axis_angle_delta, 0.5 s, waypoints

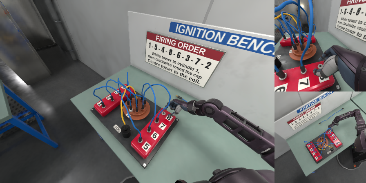R 403 -249 946, 1 61 -79, 100 -2 -1, 17, tips 13 19 104, 13 60 105, 5 37 62, -8 33 55, -18 33 50. Base. Camera 129 -21 1424, 68 -15 -72, -22 -98 0

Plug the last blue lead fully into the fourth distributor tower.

position: 6.6 -14.9 -0.8; rotation: 0.10 -0.04 -0.99 33.1; gripper: 1.8; thumb: -0.1 0.0 0.0; index: 0.0 0.0 0.0; middle: 0.0 0.0 0.0; ring: 0.0 0.0 0.0; little: 0.0 0.0 0.0
base: 0.0 0.0 0.0
